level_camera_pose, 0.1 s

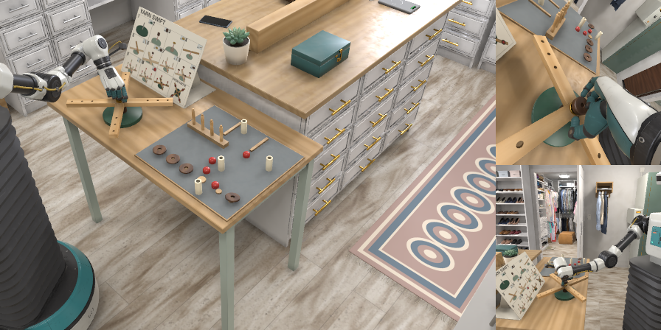R -488 1204 1650, -1 100 0, 62 1 -79, 29, tips 15 16 107, 16 78 108, 7 43 67, -10 42 59, -22 41 53. Base. Camera 2088, 1 69 73, 100 -2 0
R378801663499600500562501421029t500500500i500500500m500500500r500500500l500500500 B500500500

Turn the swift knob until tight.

R378801662500600500588500453029t501500500m500500506r500499505l501499502
